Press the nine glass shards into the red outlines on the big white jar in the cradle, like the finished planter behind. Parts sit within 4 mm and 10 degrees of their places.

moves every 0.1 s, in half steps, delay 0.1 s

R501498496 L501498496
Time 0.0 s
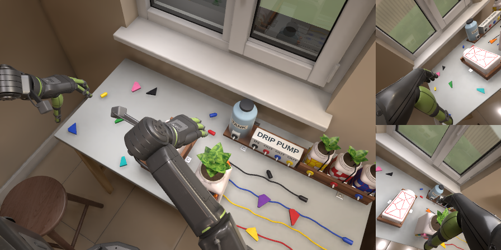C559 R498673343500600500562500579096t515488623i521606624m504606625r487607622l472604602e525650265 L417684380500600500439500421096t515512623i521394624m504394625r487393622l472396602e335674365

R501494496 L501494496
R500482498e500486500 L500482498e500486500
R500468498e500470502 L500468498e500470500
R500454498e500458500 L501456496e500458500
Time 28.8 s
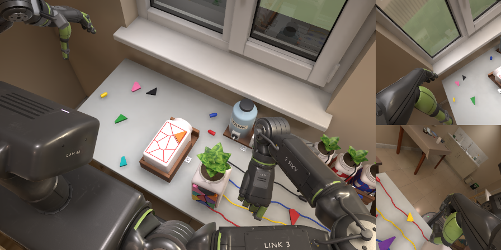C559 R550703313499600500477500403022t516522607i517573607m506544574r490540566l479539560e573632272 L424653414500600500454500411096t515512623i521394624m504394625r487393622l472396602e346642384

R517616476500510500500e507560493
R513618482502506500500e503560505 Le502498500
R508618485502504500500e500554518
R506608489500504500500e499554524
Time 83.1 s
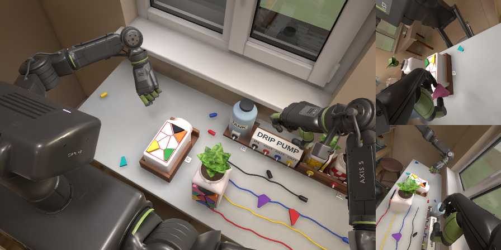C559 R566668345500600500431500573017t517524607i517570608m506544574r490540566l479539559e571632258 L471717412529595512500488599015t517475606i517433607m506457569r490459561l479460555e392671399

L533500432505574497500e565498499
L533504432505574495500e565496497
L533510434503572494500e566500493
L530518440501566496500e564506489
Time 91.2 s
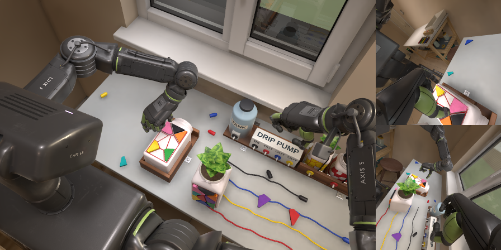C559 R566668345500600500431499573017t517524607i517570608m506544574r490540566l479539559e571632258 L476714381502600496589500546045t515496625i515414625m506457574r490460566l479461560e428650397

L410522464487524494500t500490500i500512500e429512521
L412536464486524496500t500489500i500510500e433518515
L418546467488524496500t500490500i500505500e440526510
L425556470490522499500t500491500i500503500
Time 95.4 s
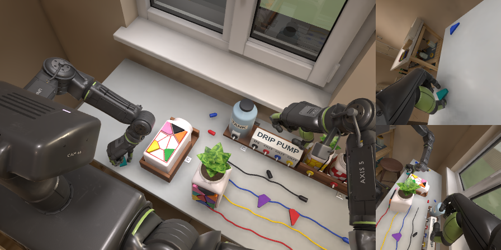C559 R566668345500600500431499573017t517524607i517570608m506544574r490540566l479539559e571632258 L442754368503597478599501515015t515475625i515432626m506456575r490460566l478461559e404673399

Lt500494500i500505500
Lt500494499i500505500
Lt500493499i500506500
Lt501496499i501503499
Lt501495499i501503499m500501498r500500499l501500499
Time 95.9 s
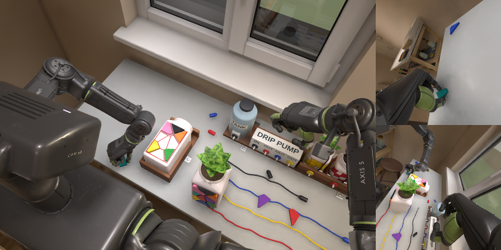C559 R566668345500600500432499573017t517524607i517570608m506544574r490540566l479539559e571632258 L442754368503597478599501515009t514471625i515438626m506456575r490460566l478461559e404673399

Lm500500497r500500498l501500498
Li500503499m500500497r500500497
Lm500500498l500500498
hold
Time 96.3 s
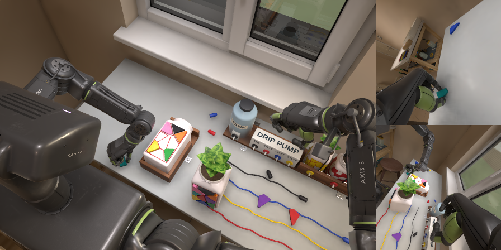C559 R566668345500600500431499573017t517524607i517570608m506544574r490540566l479539559e571632258 L442754368503597478599501515008t514470625i515438626m507456572r490460563l479461557e404673399

hold
L496488499
L496472499
L500448500500496500500
L504430501500488500500
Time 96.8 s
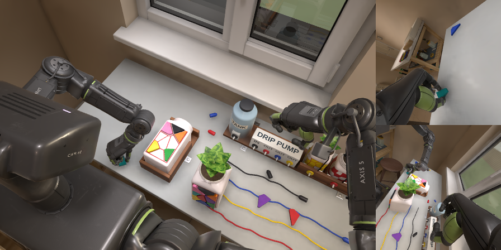C559 R566668345500600500431500573017t517524607i517570608m506544574r490540566l479539559e571632258 L442752368502597478599501515008t515470625i515438626m507456571r490460563l479461557e404671399

L514414504500474500500
L521406507500458500500e478454511
L529414510500444500500e477458509
L533428511500434500500e471468506
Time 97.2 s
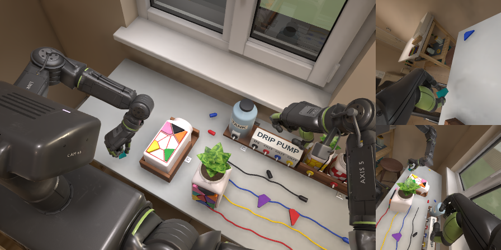C559 R566668345500600500431499573017t517524607i517570608m506544574r490540566l479539559e571632258 L445735369507598479594501533008t515470625i515438626m507456571r490460563l479461557e399663401

L535442511500428500500e467478504
L537450511500424500500e466482501
L539462511498422500500e466488499
L541470512498422498500
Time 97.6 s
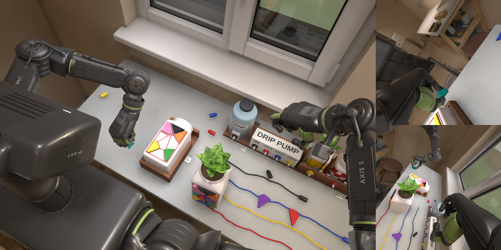C559 R566668345500600500432500573017t517524607i517570608m506544574r490540566l479539559e571632258 L453721371516598486565501576008t515470625i515438626m507456571r490460563l479461557e393657402

L539478511500422498500
L539482511500422500500
L539488511500420500500e468494496
L541492512500420498500e472488496
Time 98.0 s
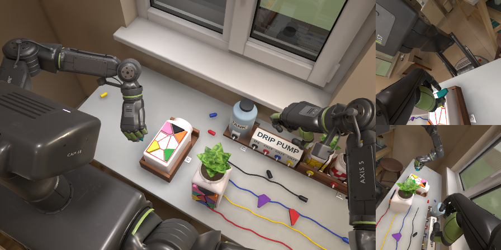C559 R566668345500600500431500573017t517524607i517570608m506544574r490540566l479539559e571632258 L462717374521598496513501599008t515470625i515438626m507456571r490460563l479461557e386657402

L541498512500422498500
L541504510500422498500
L537510507500428498500
L531516506500438498500e504484503
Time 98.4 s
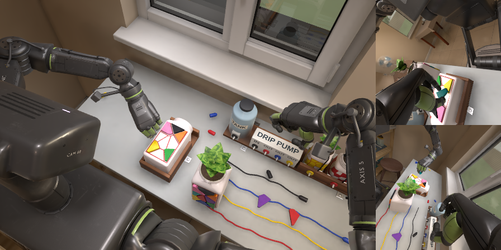C559 R566668345500600500431499573017t517524607i517570608m506544574r490540566l479539559e571632258 L472716377520598509455501589008t515470625i515438626m507456571r490460563l479461557e381655401

L524522505500456500500
L514526502500472500500
L504524501502486498500
L498518500
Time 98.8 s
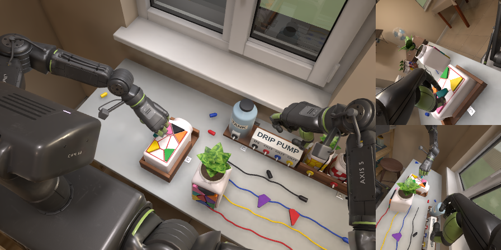C559 R566668345500600500432499573017t517524607i517570608m506544574r490540566l479539559e571632258 L478721379516598515427501568008t515470625i515438626m507456571r490460563l479461557e383653401

L496510499500500500500
L496502499500500500500
L498498498
hold
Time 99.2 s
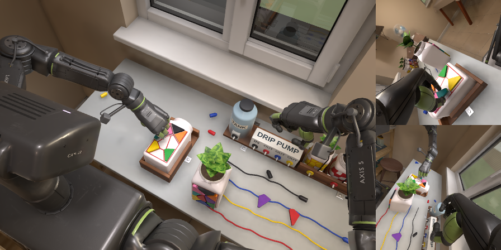C559 R565668345500600500431500573017t517524607i517570608m506544574r490540566l479539559e571632258 L478724379516597516426501567008t515470625i515438626m507456571r490460563l479461557e383654401

hold
L500500502
L502502502
L502502502500502500500
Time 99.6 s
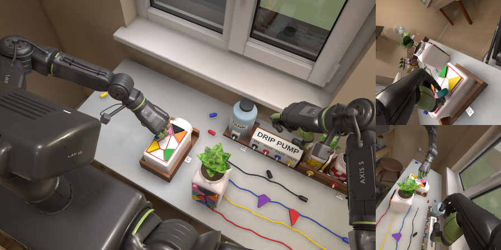C559 R566668345500600500431499573017t517524607i517570608m506544574r490540566l479539559e571632258 L478724379516597516426501567008t515470625i515438626m507456571r490460563l479461557e383654401

L502502502
L500506502
L498508500
L498510498
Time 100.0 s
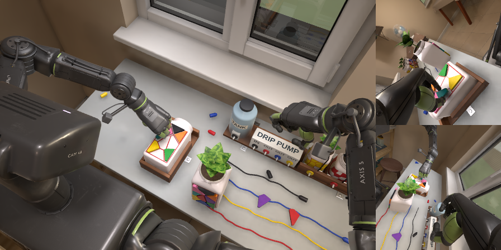C559 R566668345500600500432499573017t517524607i517570608m506544574r490540566l479539559e571632258 L479725380516597516426501567008t515470625i515438626m507456571r490460563l479461557e384655402

L498510498
hold
hold
hold
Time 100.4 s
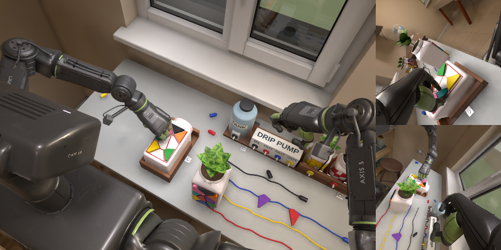C559 R566668345500600500431500573017t517524607i517570608m506544574r490540566l479539559e571632258 L479727380516597516426501567008t515470625i515438626m507456571r490460563l479461557e385656402

L496498499
L496500499
hold
L496502499
L498502500
L498504500
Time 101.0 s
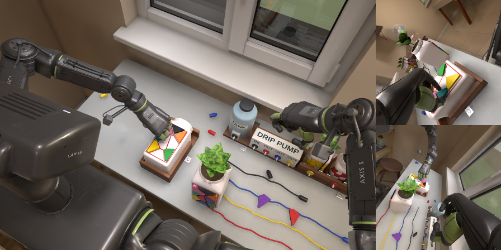C559 R566668345500600500432499573017t517524607i517570608m506544574r490540566l479539559e571632258 L479727380516597516426501568008t515470625i515438626m507456571r490460563l479461557e384657401

L498498500
hold
hold
hold
hold
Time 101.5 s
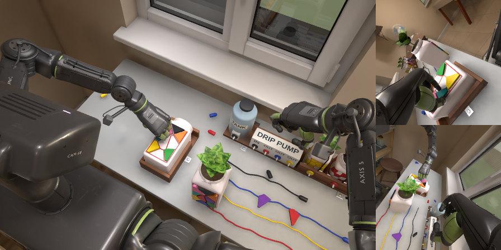C559 R566668345500600500431500573017t517524607i517570608m506544574r490540566l479539559e571632258 L479728380516597516426501568009t515470625i515437626m507456571r490460563l479461557e384657401

hold
Lt500497499m500500499
Lt500499500i500501500
Lt500501500i500499500m500500501
Lt500503500i500497500m500500501
Lt500505500i500495500
Lt500504500
Lt500502500m500500501r500500501l500500501
hold
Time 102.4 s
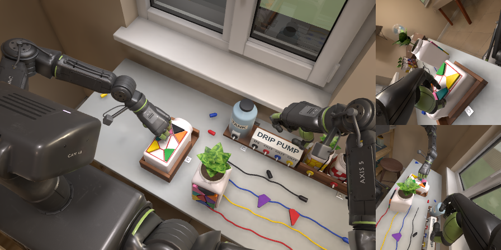C559 R566668345500600500432500573017t517524607i517570608m506544574r490540566l479539559e571632258 L479728380516597516426501567015t515475625i515433626m507456572r490460563l479461557e384657401

Lt500503500i499497500r500500502l500500501
L496486499t500507500i499492500m500500501l500500502
L494472499i500493500r500500502
L479458503498494502500m500500501
L456452510498486502500
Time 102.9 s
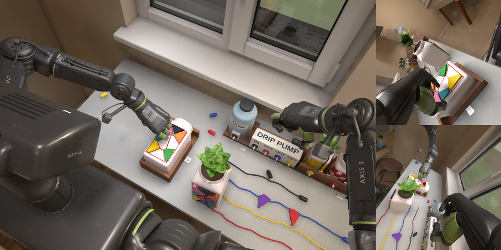C559 R566668345500600500431499573017t517524607i517570608m506544574r490540566l479539559e571632258 L478724380516597516426501567025t515481625i515425626m507456573r490460565l478461559e384655401

L427458518495476503500
L402470523494468503500
L389482527494464503500e385480452
L387490529493464505500
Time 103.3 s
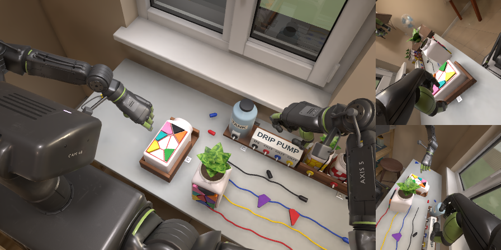C559 R565668345499600500431499573017t517524607i517570608m506544574r490540566l479539559e571632258 L461716384511598515414501552026t515482625i515425626m507456574r490460566l478461559e367651397

L387496529493464505500
L387504527491464505500
L387510527491464505500
L387514527492462503500
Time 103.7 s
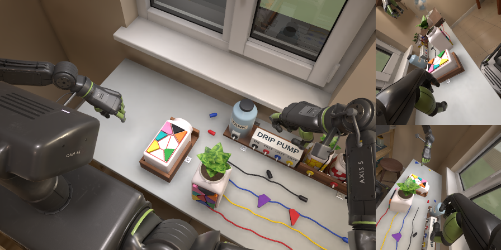C559 R565668345500600500432499573017t517524607i517570608m506544574r490540566l479539559e571632258 L437716391504599511404501526026t515482625i515425626m507456574r490460566l478461559e344649382

L391518528494464503500
L391526528494464503500
L391534528494466501500
L394542526494466501500e469500433
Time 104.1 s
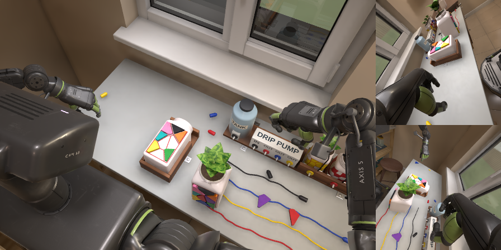C559 R565668345500600500432500573017t517524607i517570608m506544574r490540566l479539559e571632258 L414721397500600506400501499026t515482625i515425626m507456574r490460566l478461559e329650363

L400554525494468501500e479502449
L410566524494470499500e490502470
L429574519496476499500e501502494
L448578513496484501500e508502515
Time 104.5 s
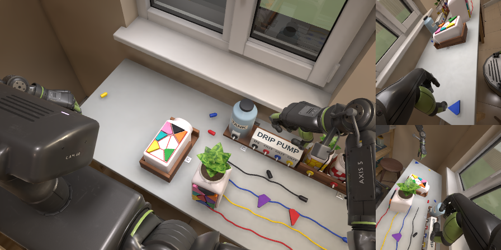C559 R565668345500600500432500573017t517524607i517570608m506544574r490540566l479539559e571633258 L393734402500600501403501476026t515482625i515425626m507456574r490460566l478461559e323650352

L469566508498492502500
L486550502
L496528499
L500510498
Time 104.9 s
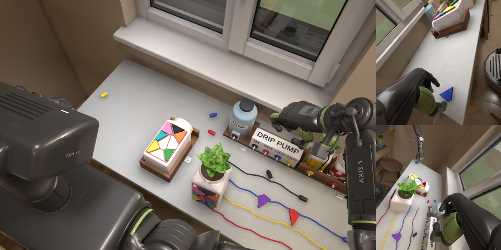C559 R565668345500600500431500573017t517524607i517570608m506544574r490540566l479539559e571632258 L388747403500600499404500471026t515482625i515425626m507456574r490460566l478461559e325650356

L500500498500498500500
hold
hold
hold
hold
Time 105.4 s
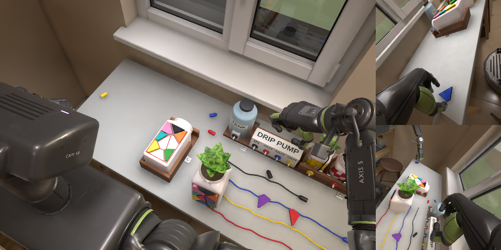C559 R565668345500600500432500573017t517524607i517570608m506544574r490540566l479539559e571632258 L388748403500600500404500470026t515482625i515425626m507456574r490460566l478461559e326651357

hold
L502498498
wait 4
L498502498
L497506495
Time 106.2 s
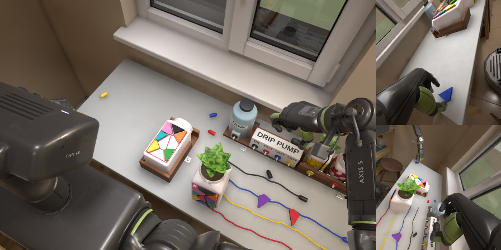C559 R565668345500600500432500573017t517524607i517570608m506544574r490540566l479539559e571632258 L388748403500600500404500471026t515482625i515425626m507456574r490460566l478461559e326651357

L497508495502502498500
L499508496
L499506496
L499506494
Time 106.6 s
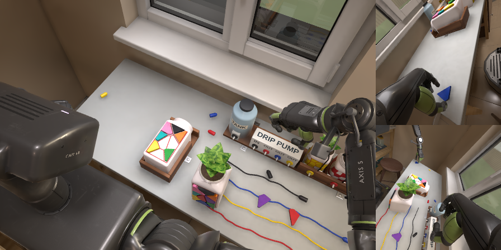C559 R565668345500600500431500573017t517524607i517570608m506544574r490540566l479539559e571632258 L388750403501600501404501471026t515482625i515425626m507456574r490460566l478461559e326651358

L499506494
L499506496
L500506500
L502508502
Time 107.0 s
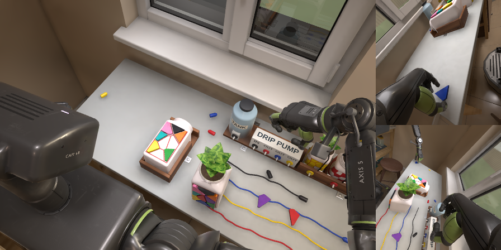C559 R565668345500600500431500573017t517524607i517570608m506544574r490540566l479539559e571632258 L387751402501600501404501471026t515482625i515425626m507456574r490460566l478461559e326651359

L502508502
L500506500
L500506500
L500506502
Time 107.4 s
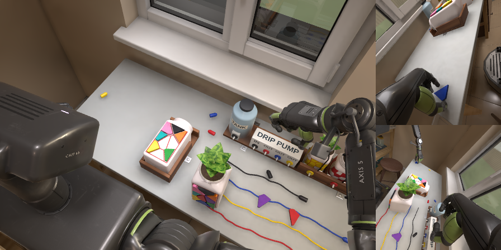C559 R565668345500600500431500573017t517524607i517570608m506544574r490540566l479539559e571632258 L388753402501600500404501471026t515482625i515425626m507456574r490460566l478461559e327651361

L502506502
L502506500
L500506500
L498498498
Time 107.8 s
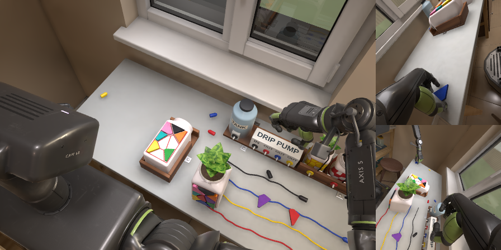C559 R565668345500600500431500573017t517524607i517570608m506544574r490540566l479539559e571632258 L388755403501600500404501471027t515482625i515425626m507456574r490460566l478461559e328652362

hold
Lt500499499
hold
hold
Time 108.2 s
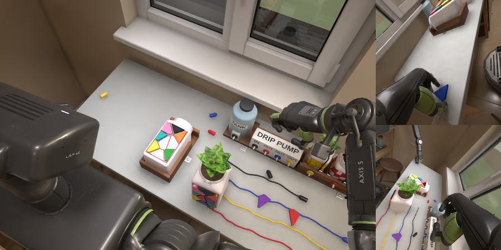C559 R565668345500600500431500573017t517524607i517570608m506544574r490540566l479539559e571632258 L388755403501600500404501471026t515482625i515425626m507456574r490460566l478461559e328652362

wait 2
L500500498t500496501i500506500
hold
Lt500496500i500506499
Lt500495500i500507500
